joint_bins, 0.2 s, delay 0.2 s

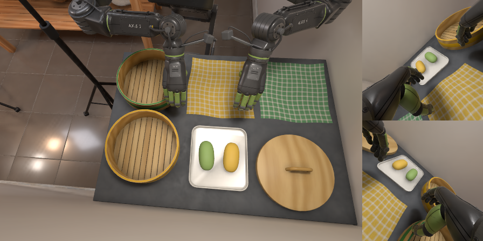R joints 89 6 -83 94 53 -86 75, 492 97 114, 1 0 -100, 98 21 1, 70, tips 14 4 124, 21 89 126, 4 89 125, -12 90 122, -27 92 108. L joints 73 70 -61 120 65 -79 48, 468 296 129, -1 -1 -100, -100 1 1, 70, tips 15 -4 124, 21 -89 126, 4 -89 125, -12 -90 122, -28 -92 108. Torso joints 383. Base. Camera 803 195 742, -31 -11 -94, -22 98 -4

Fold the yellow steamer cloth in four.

125 119 127 144 124 114 148 185 128 128 128 128 128 128 128 128 128 128 128 128 128 128 128 114 156 127 151 127 146 133 185 128 128 128 128 128 128 128 128 128 128 128 128 128 128 128 128 128 128 128
